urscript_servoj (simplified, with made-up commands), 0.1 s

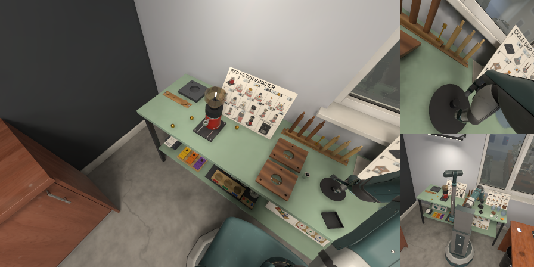R joints 19 52 106 -15 0, 605 -176 58, 0 0 -100, 94 -33 0, 24, tips 15 20 125, 15 73 125, 6 44 74. Torso joints 719. Base. Head 37 54. Camera -2 216 861, 47 35 -81, 60 -80 0
servoj([0.3377, 0.9119, 1.8466, -0.2659, -0.0050])
rq_move(192)
set_thumb([0.015, 0.020, 0.125])
set_index([0.015, 0.073, 0.125])
set_middle([0.006, 0.044, 0.074])
set_torso([0.719])
set_base([0.000, 0.000, 0.0000])
set_head([0.6374, 0.9483])

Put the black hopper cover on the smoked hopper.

servoj([0.3300, 0.9329, 1.8323, -0.2735, 0.0006])
rq_move(197)
set_thumb([0.015, 0.023, 0.125])
set_middle([0.007, 0.044, 0.073])
set_base([0.000, 0.000, 0.0002])
